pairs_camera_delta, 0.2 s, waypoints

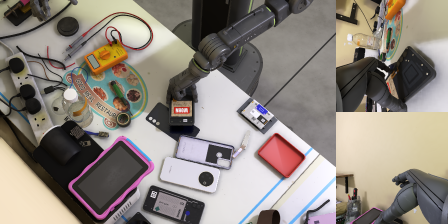R -256 -249 1160, 50 84 18, -51 46 -73, 81, tips 13 -10 103, 18 89 104, 3 90 105, -11 90 102, -24 88 86. L 41 -36 1476, 5 79 61, 100 -7 1, 50, tips 11 4 104, 14 -81 106, 6 -38 53, -9 -36 47, -18 -35 42. Base. Camera 1380, -3 -39 -92

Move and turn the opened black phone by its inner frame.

R: position x=+0 y=+0 z=+0 rotation rx=-0.5 ry=-0.7 rz=-0.2 thumb thumb_x=+0 thumb_y=+0 thumb_z=+0 index index_x=+0 index_y=+0 index_z=+0 middle middle_x=+0 middle_y=+0 middle_z=+0 ring ring_x=+0 ring_y=+0 ring_z=+0 little little_x=+0 little_y=+0 little_z=+0 | L: position x=+65 y=-22 z=+12 rotation rx=-1.0 ry=-10.1 rz=-24.9 grip=-15 thumb thumb_x=+2 thumb_y=-32 thumb_z=-1 index index_x=+1 index_y=+31 index_z=-1 middle middle_x=+0 middle_y=+0 middle_z=+0 ring ring_x=+1 ring_y=+1 ring_z=+0 little little_x=+1 little_y=+1 little_z=+1 | base forward=+0 left=+0 turn_left=+0.0
